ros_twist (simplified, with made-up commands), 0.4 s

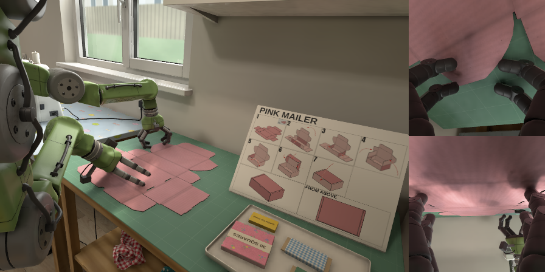R 417 25 27, 75 3 -66, -3 100 1, 126, tips 17 -76 146, 18 73 147, -18 74 147, -18 -74 147. L 661 177 5, 20 -2 -98, -86 47 -19, 49, tips 19 33 131, 18 -32 131, -18 -32 131, -18 32 131. Base. Camera 8 -584 417, 75 57 -33, 63 -77 9

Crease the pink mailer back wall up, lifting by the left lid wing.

right_twist: {linear: {x: 0.000, y: 0.000, z: 0.000}, angular: {x: 0.00, y: 0.00, z: 0.00}}
right_gripper: {position: 0.126}
right_thumb: {thumb_x: 0.002, thumb_y: 0.003, thumb_z: 0.000}
right_index: {index_x: 0.000, index_y: 0.000, index_z: 0.000}
right_middle: {middle_x: 0.000, middle_y: 0.000, middle_z: 0.000}
right_ring: {ring_x: 0.000, ring_y: 0.000, ring_z: 0.000}
left_twist: {linear: {x: 0.006, y: -0.017, z: 0.017}, angular: {x: -0.46, y: -0.09, z: -0.24}}
left_gripper: {position: 0.048}
left_thumb: {thumb_x: 0.000, thumb_y: -0.002, thumb_z: -0.003}
left_index: {index_x: 0.000, index_y: 0.000, index_z: 0.000}
left_middle: {middle_x: 0.000, middle_y: 0.000, middle_z: 0.000}
left_ring: {ring_x: 0.000, ring_y: 0.000, ring_z: 0.000}
cmd_vel: {linear: {x: 0.000, y: 0.001}, angular: {z: 0.002}}
